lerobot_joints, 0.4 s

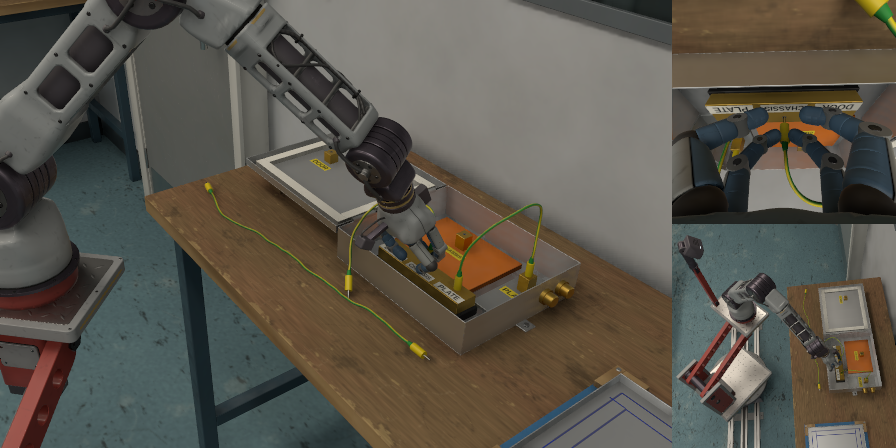R joints 88 36 97 33 33 -160, 378 -659 69, 31 -29 -90, 70 71 1, 30, tips 18 -23 130, 18 23 131, -18 12 147, -18 -11 147. Torso joints 404. Base. Camera -618 -659 758, 84 12 -54, 15 -99 2
{"j1.pos": 88.4, "j2.pos": 36.2, "j3.pos": 96.6, "j4.pos": 33.2, "j5.pos": 33.3, "j6.pos": -159.5, "grip.pos": 24, "thumb_x.pos": 18.4, "thumb_y.pos": -22.5, "thumb_z.pos": 130.3, "index_x.pos": 18.4, "index_y.pos": 23.2, "index_z.pos": 130.8, "middle_x.pos": -18.4, "middle_y.pos": 11.9, "middle_z.pos": 147.0, "ring_x.pos": -18.4, "ring_y.pos": -10.8, "ring_z.pos": 146.9, "t1.pos": 403.9, "forward.pos": 0.0, "left.pos": 0.0, "turn_left.pos": 0.0}

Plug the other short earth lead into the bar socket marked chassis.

{"j1.pos": 88.4, "j2.pos": 36.9, "j3.pos": 96.9, "j4.pos": 34.1, "j5.pos": 32.4, "j6.pos": -160.6, "grip.pos": 24, "thumb_x.pos": 18.4, "thumb_y.pos": -22.7, "thumb_z.pos": 129.9, "index_x.pos": 18.4, "index_y.pos": 22.6, "index_z.pos": 131.3, "middle_x.pos": -18.4, "middle_y.pos": -6.1, "middle_z.pos": 139.3, "ring_x.pos": -18.4, "ring_y.pos": 7.9, "ring_z.pos": 138.9, "t1.pos": 403.9, "forward.pos": 0.1, "left.pos": 0.1, "turn_left.pos": 0.0}
